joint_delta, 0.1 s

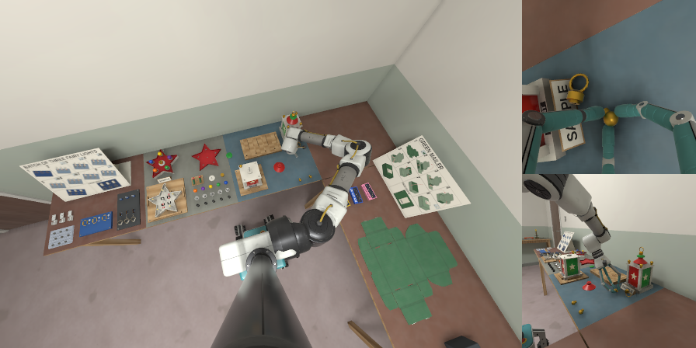R joints 81 57 -110 91 -128 64 101, 567 -419 20, 30 -36 -88, -58 67 -47, 16, tips 0 -13 199, 13 7 199, -13 7 199. Torso joints 423. Base. Camera 38 -25 1142, 35 -10 -93, -28 -96 0

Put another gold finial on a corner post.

R525520511528522525481485t500503499i493497498m508498497 B500500500
